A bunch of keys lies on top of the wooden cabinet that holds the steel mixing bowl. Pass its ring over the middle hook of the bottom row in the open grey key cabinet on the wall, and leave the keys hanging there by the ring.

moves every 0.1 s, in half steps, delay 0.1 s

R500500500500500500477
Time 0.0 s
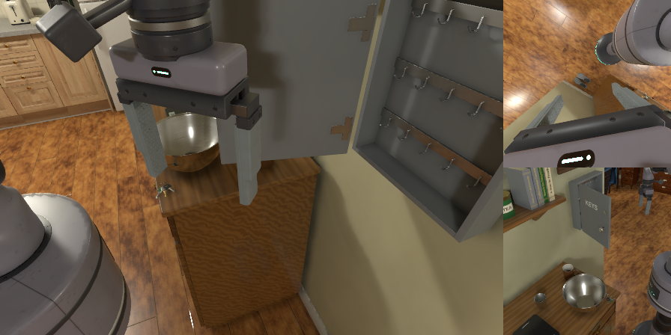C539 R483555312500600500409500542110e405480325

R494508511498500500500
R486522530496502499500
R478534549493502496500
R471544564493500495500
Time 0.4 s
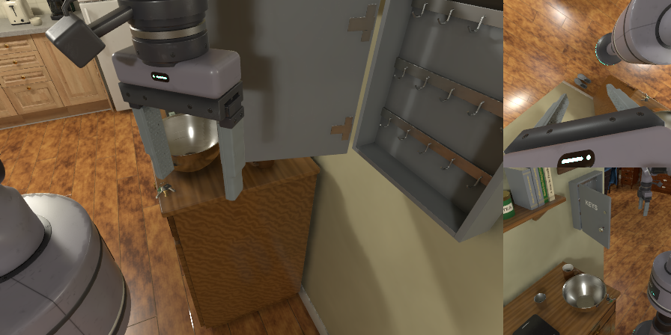C539 R481559317501600497410502543087e403479326

R465552573495500495500
R462556576499498496500
R460556578
R458556577502498498500
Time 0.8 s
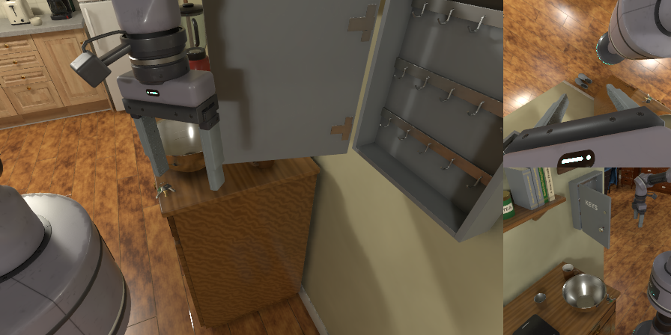C539 R473571333505600493409507542087e395478329

R456558577504496499500
R455558575508496502500
R453558574509496504500
R451560574509496504500
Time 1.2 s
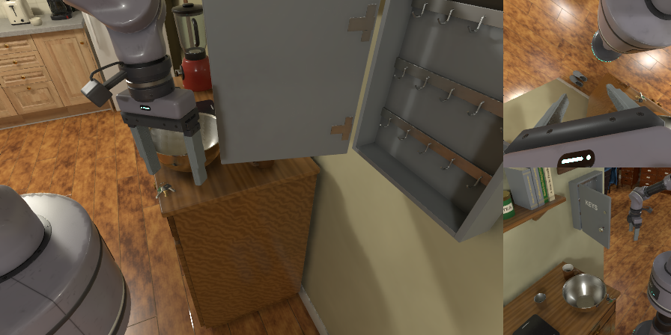C539 R463584350505600495408506540087e393478331

R451560572509496506500
R451562572507496507500
R451564570507498507500
R451564570506498509500
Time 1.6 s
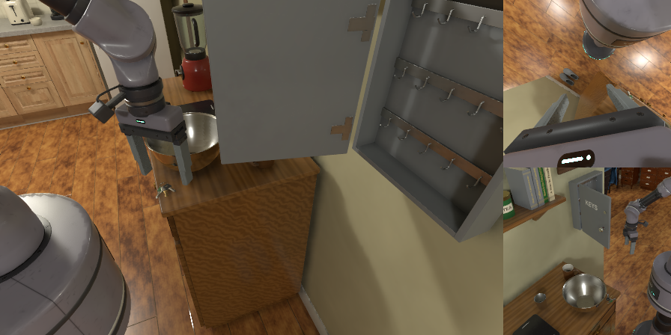C539 R452598366501600498407502537087e398479335

R455564571506498509500
R459568571507500507500
R463568572505500507500
R469568573
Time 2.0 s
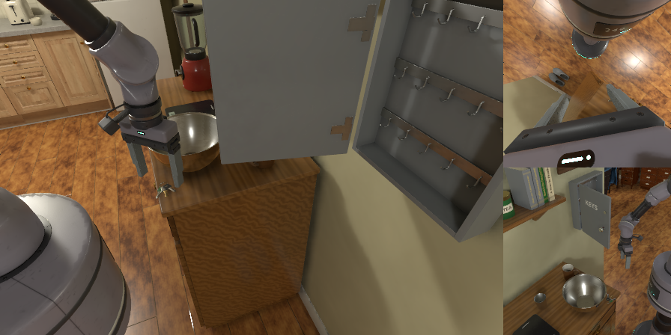C539 R443613381495600500407496537087e407482346

R473570574505500503500
R475570575
R475570575509502498500
R473570574511504494500
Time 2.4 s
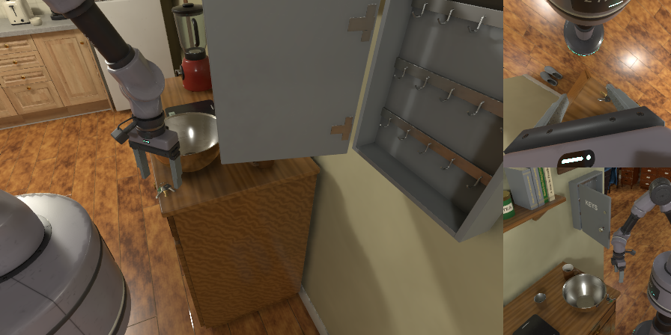C539 R437628397494600501407494537087e415490363

R471568572514506489500
R471564566519510485500
R475546552524516482500
R482524537526518481500
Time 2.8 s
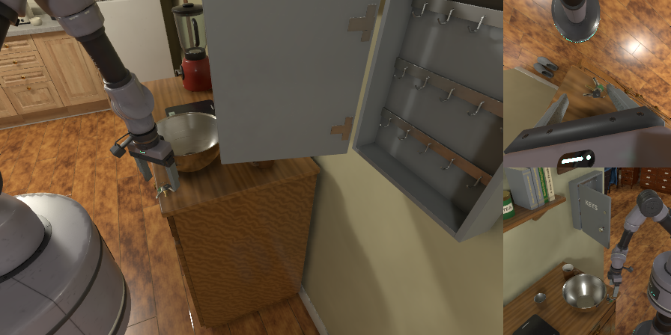C539 R430643412503599511409498542087e415500379

R487504524529518479500
R492488519528516481500
R498488510528514483500
R503492505525512485500
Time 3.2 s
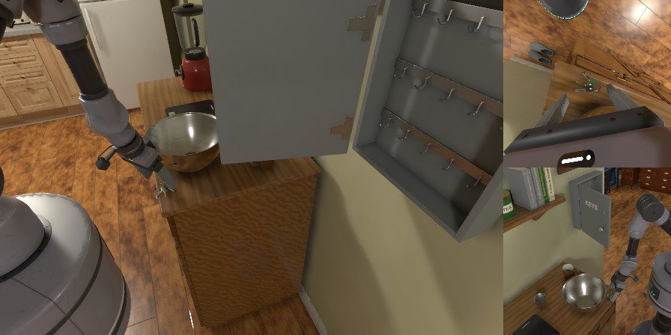C539 R428644416520594529416501554087e409502383

R507502505518510489500
R507514507511506494500
R507516505507502495500
R505512503
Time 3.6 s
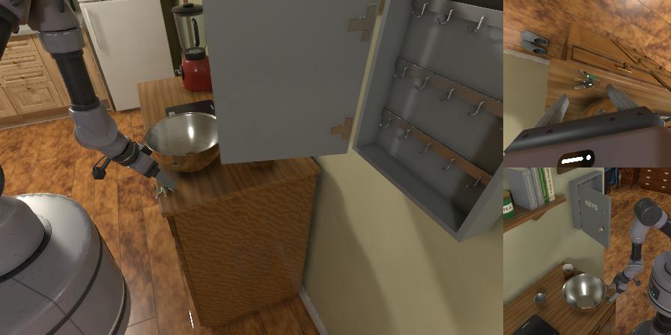C539 R429645418528588538419500559087e408505387

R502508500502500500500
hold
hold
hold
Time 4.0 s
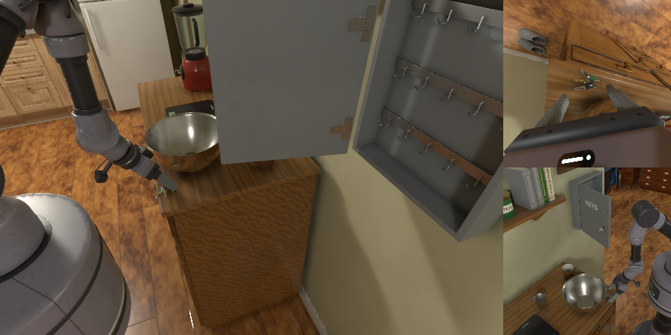C539 R429647418528588539420500559087e409507389

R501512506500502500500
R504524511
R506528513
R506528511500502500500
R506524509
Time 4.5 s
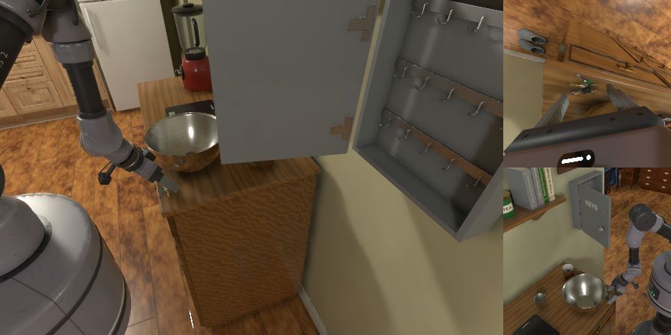C539 R430651420529588539420500560087e410512393

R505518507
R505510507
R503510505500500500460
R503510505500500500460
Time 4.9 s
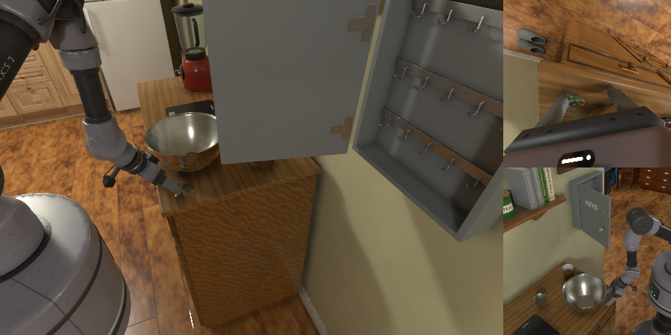C539 R431654421530588538421500561087e411515395

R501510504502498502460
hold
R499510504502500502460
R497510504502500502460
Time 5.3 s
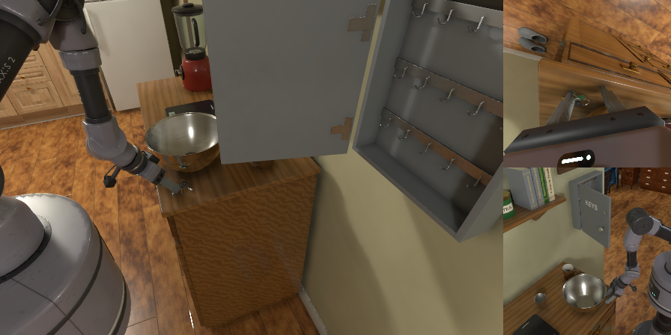C539 R432655421531587538420501560049e411515395

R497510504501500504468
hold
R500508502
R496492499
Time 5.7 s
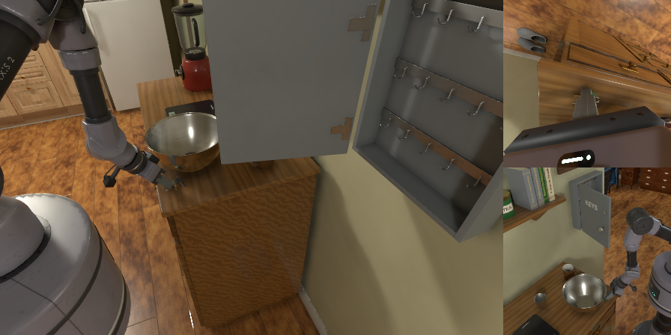C539 R431654421530587538421501561000e411515395

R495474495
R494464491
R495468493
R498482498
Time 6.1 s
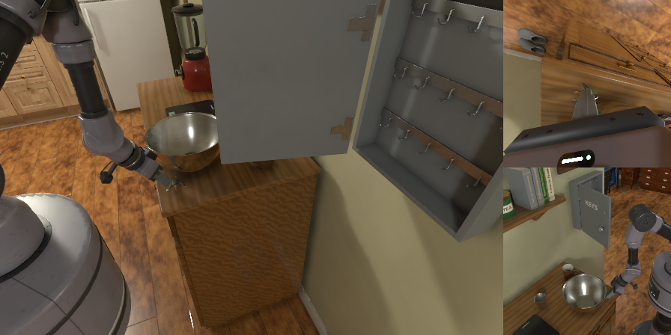C539 R430650420529587539420500561000e409510392

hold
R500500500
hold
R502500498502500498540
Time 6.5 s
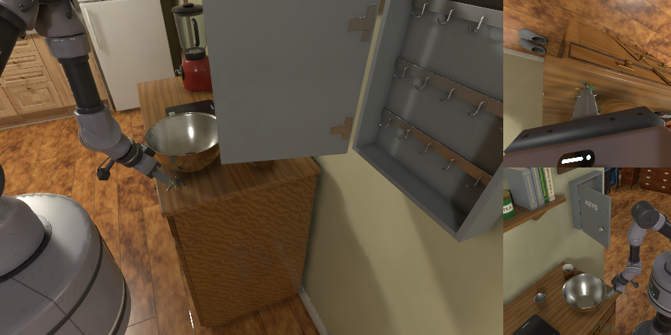C539 R430647420529588538421500561000e409508390

R515504497505502495540
R530506494510502492540
R538506491514502489540
R541506490514504489540
